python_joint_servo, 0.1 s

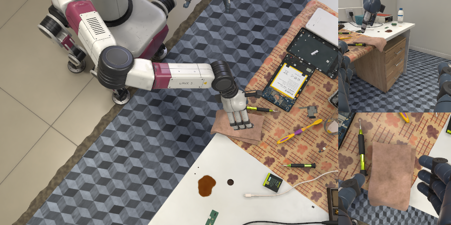R joints 123 29 65 77 -94 -52 109, 799 -175 99, 47 8 -88, 50 -84 19, 79, tips 0 -54 145, 23 43 147, 0 43 147, -23 43 147. L joints 135 35 8 143 -75 70 53, 462 80 131, 52 -85 -7, -85 -52 -6, 126, tips 0 76 145, 23 -74 147, 0 -74 147, -23 -74 147. Torso joints 106. Camera 937 -771 1689, -20 27 -94, 80 60 -1
right.servo_j([2.143, 0.508, 1.131, 1.349, -1.648, -0.906, 1.910])
right.gripper.move(0.079)
right.move_thumb(0.000, -0.054, 0.145)
right.move_index(0.023, 0.043, 0.147)
right.move_middle(0.000, 0.043, 0.147)
right.move_ring(-0.023, 0.043, 0.147)
left.servo_j([2.356, 0.608, 0.131, 2.487, -1.302, 1.219, 0.918])
left.gripper.move(0.126)
left.move_thumb(0.000, 0.076, 0.145)
left.move_index(0.023, -0.074, 0.147)
left.move_middle(0.000, -0.074, 0.147)
left.move_ring(-0.023, -0.074, 0.147)
torso.move(0.106)

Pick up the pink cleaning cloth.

right.servo_j([2.101, 0.490, 1.146, 1.303, -1.664, -0.893, 1.896])
right.gripper.move(0.060)
right.move_thumb(0.000, -0.045, 0.145)
right.move_index(0.023, 0.030, 0.147)
right.move_middle(0.000, 0.030, 0.147)
right.move_ring(-0.023, 0.030, 0.147)
left.servo_j([2.354, 0.608, 0.131, 2.486, -1.304, 1.220, 0.918])
